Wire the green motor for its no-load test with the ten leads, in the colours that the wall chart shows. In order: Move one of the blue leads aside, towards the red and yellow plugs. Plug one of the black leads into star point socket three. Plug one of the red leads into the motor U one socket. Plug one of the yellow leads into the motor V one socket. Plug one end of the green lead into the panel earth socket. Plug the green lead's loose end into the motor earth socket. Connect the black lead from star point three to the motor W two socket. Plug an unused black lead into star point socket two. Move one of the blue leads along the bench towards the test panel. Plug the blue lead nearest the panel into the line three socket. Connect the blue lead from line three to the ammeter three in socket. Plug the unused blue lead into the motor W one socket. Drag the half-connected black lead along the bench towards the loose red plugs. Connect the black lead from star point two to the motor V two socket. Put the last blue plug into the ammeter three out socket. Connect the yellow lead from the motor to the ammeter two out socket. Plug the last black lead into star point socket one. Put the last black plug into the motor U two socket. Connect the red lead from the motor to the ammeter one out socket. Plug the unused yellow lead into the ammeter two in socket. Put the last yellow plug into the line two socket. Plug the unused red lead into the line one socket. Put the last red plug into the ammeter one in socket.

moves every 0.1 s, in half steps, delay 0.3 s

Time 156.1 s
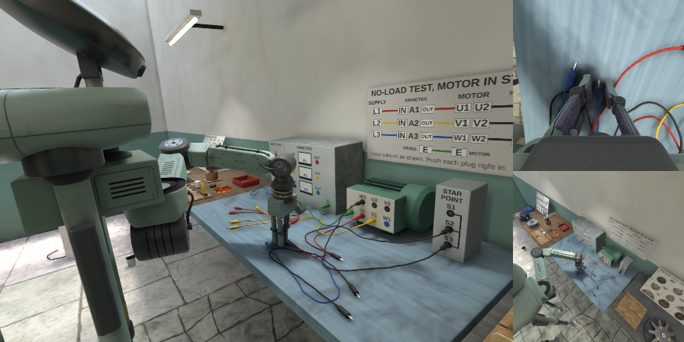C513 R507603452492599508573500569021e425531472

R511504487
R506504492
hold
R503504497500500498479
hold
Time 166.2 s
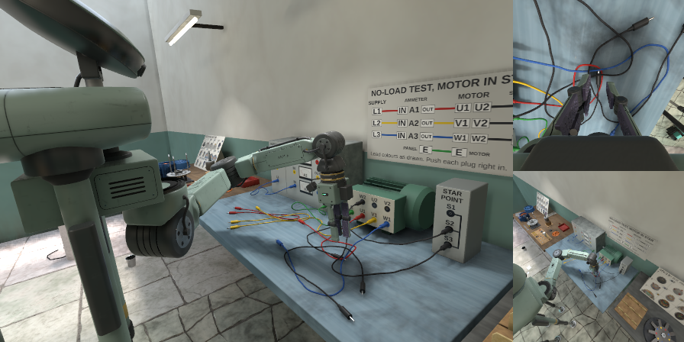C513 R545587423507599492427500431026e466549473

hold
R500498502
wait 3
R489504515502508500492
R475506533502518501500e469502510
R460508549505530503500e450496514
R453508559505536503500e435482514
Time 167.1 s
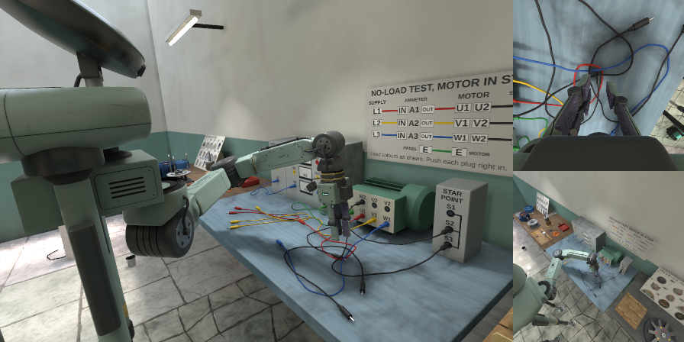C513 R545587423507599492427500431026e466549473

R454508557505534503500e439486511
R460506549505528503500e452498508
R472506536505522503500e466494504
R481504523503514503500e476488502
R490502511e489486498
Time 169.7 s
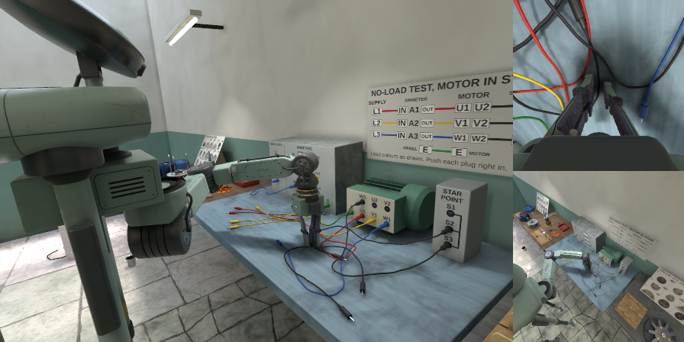C513 R529603446502600497406500466012e443554477

hold
hold
hold
hold
R491490515500498500500
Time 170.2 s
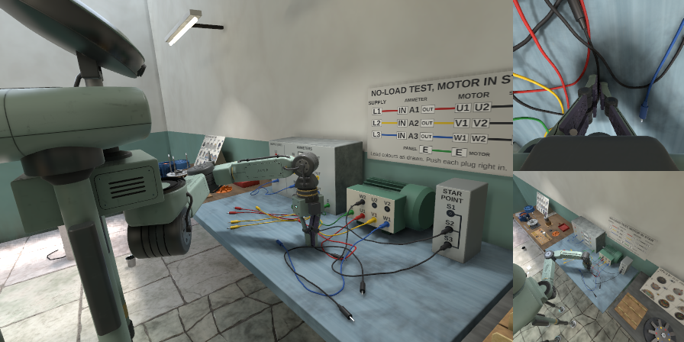C513 R529603446501600497406500466003e443554478

R480484529500494500500
R473482540500490500500
R471486542500490502500
R470490544500490502500e463494499
R468496547500492500500e460494497
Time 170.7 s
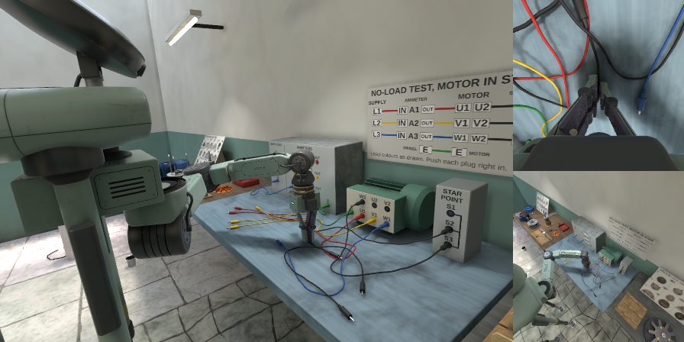C513 R526601450502600497407500463003e440553478

R468500547500492500500
R468502547502492500500
R470502546502492501500
R472500544500494502500
R476500537500494500500
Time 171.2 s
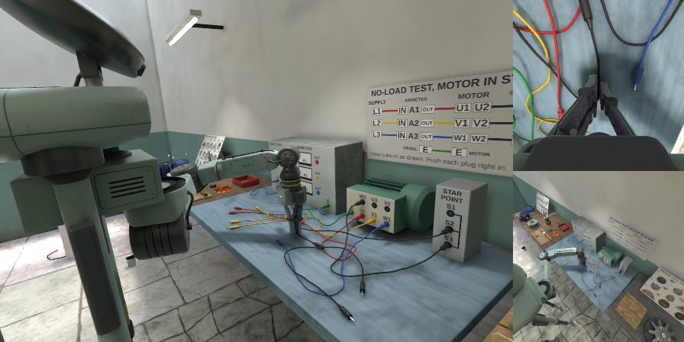C513 R518599462502600497410500455003e429553477

R482502527e481500497
Re491496498
R495500505
hold
hold
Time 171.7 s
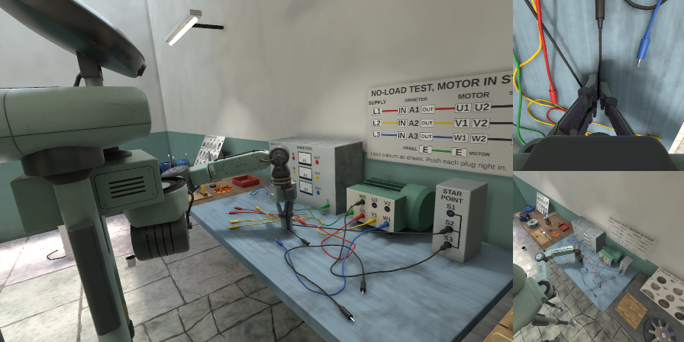C513 R512600472502600497412501452003e422554476

hold
hold
hold
hold
hold
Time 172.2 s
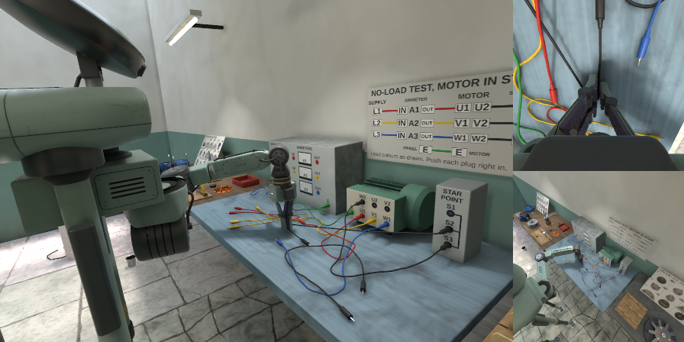C513 R512599472502600497412501452003e421554476

hold
hold
hold
hold
hold
hold
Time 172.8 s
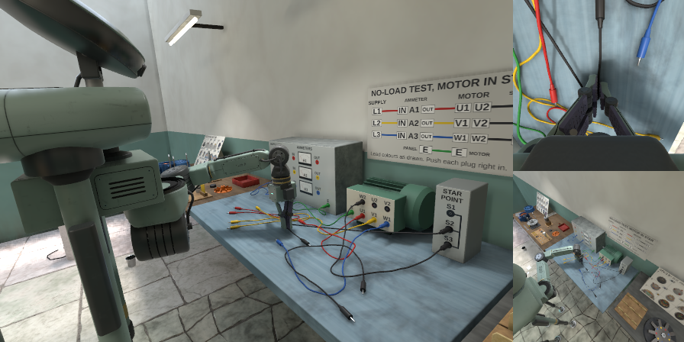C513 R512599472502600497412501452003e421554476

hold
hold
hold
R497502503500498502523
hold
hold
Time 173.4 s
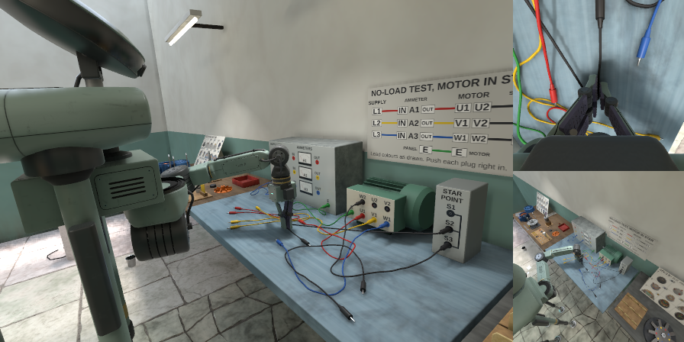C513 R512599472502600497412501452003e421554476

hold
hold
hold
R503496495
R508486484
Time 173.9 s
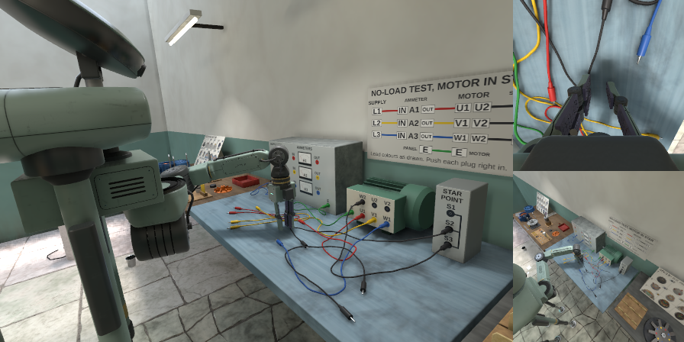C513 R511600472502600497413500451026e421554476

R518474471
R525470459
R531470449498500499500e533476502
R535476440495502497500
R536482438493502498500
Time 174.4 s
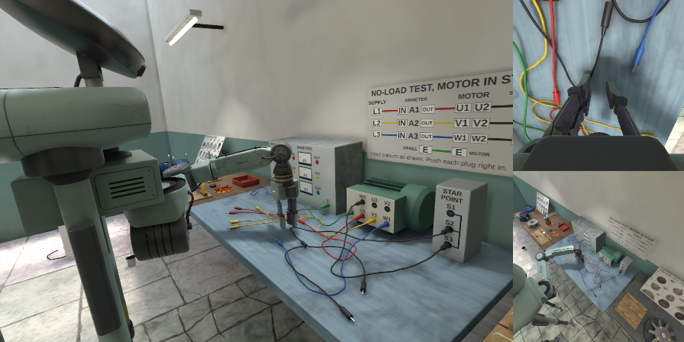C513 R514596468502600498413500451026e424553477

R535486440493502498500
R532486445493500496500e533494500
R521490460495500497500
R514494474
R507498488
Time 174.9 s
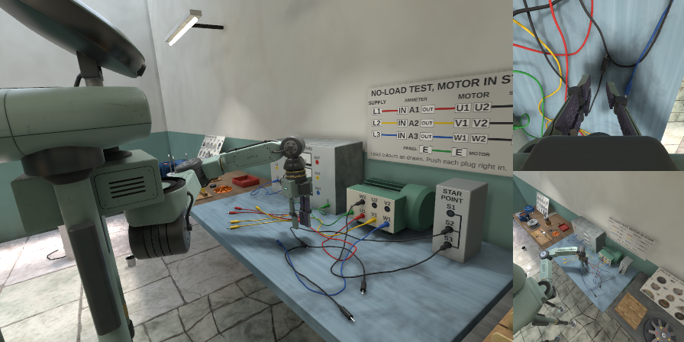C513 R523590452504600493412500452026e434549477

hold
R500500500
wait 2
R494514501500510498500
R491530504500520498500
R487540505498526500500
